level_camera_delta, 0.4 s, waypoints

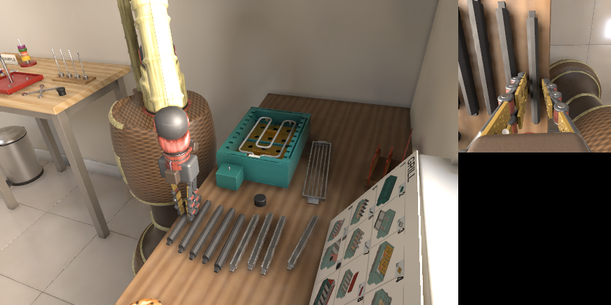R -161 651 703, 0 100 0, -94 0 35, 26. Base. Camera 1458, -3 55 83, 100 6 0

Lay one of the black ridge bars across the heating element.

R499500500500500499483 B500500500
